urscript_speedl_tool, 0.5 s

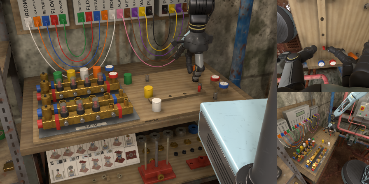R 210 507 1090, -1 100 6, -20 -6 98, 37, tips 0 -31 176, 30 124 157, 0 29 178, -30 124 157. Camera 630, -1 48 88, 100 2 0

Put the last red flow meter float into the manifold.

speedl(in_tool([-0.073, 0.013, 0.064, 0.01, 0.02, -0.50]), a=5)
rq_move(194)
set_thumb([0.000, 0.000, 0.000])
set_index([0.000, 0.000, 0.000])
set_middle([0.000, 0.000, 0.000])
set_ring([0.000, 0.000, 0.000])
